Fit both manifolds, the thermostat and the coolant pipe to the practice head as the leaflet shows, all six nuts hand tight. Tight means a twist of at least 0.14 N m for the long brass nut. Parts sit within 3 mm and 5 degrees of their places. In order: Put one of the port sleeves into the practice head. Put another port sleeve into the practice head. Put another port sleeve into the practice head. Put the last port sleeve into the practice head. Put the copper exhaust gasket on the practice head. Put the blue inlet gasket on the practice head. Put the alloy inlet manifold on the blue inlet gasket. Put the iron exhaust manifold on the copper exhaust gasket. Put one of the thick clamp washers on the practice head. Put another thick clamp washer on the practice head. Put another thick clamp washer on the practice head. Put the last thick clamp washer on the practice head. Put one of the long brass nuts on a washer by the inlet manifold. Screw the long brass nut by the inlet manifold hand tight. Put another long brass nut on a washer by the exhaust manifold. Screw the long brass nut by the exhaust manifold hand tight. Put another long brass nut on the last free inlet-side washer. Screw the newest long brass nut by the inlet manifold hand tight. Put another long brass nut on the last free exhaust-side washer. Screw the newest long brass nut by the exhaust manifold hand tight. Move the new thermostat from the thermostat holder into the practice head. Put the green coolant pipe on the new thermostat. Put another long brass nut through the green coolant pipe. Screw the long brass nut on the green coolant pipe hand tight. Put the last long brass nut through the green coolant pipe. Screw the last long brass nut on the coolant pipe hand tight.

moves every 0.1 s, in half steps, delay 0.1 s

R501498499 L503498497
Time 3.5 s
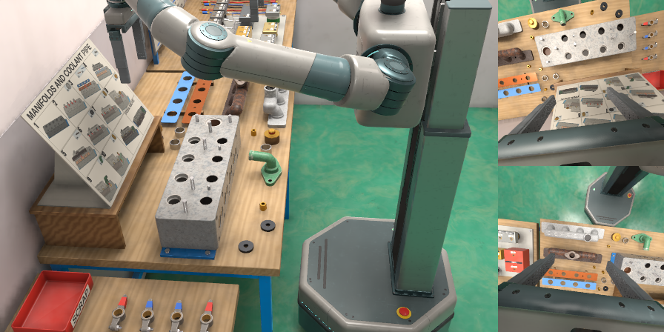C537 R499655660500600500485500401128e535627726 L416653562500600500485500401128e473616505

B499501505
B497504518
B494508535
R504496490 B492512550
B490514560
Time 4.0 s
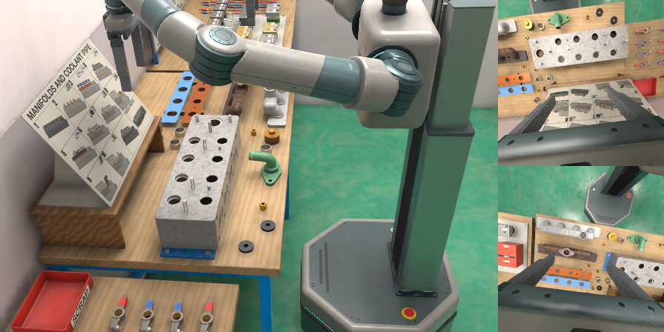C537 R495656650500600499493499400128e528627720 L419653546500600499493499400128e478616496

B490515564
B490514562
B491512555
B493509543
B496506527
